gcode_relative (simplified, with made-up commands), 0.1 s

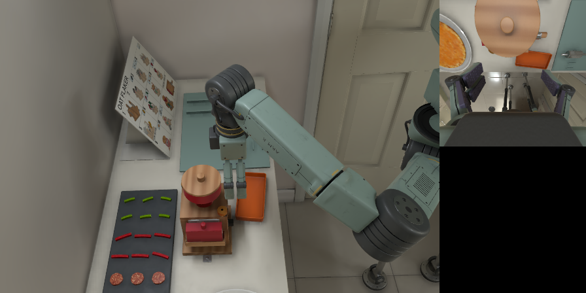R 681 -26 968, -1 -1 -100, -16 -99 1, 107. Camera 781 599 1728, -8 -68 -73, -98 17 -5

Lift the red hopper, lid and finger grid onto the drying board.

G91 G1 X0.6 Y0.3 Z-0.2
